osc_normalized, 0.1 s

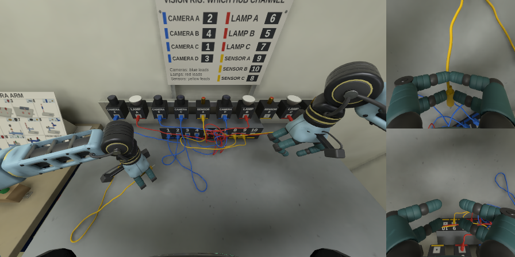R 353 -288 235, 0 0 -100, 0 100 0, 25, tips 19 -21 109, 19 21 109, -19 21 109, -19 -20 109. L 330 183 107, 0 0 -100, 73 68 0, 0, tips 19 4 107, 19 -6 108, -19 -12 107, -19 11 107. Base. Head 0 47. Camera 132 0 574, 68 0 -73, 0 -100 0

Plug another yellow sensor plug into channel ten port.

[0.000, 0.000, 0.000, 0.000, 0.000, 0.000, 0.55, 0.000, 0.000, 0.000, 0.000, 0.000, 0.000, 0.000, 0.000, 0.000, 0.000, 0.000, 0.000, -0.040, -0.168, -0.004, 0.001, 0.001, -0.063, 1.00, 0.000, 0.000, 0.000, 0.000, 0.000, 0.000, 0.000, 0.000, 0.000, 0.000, 0.000, 0.000, 0.000, 0.000, 0.000, 0.000, 0.000]
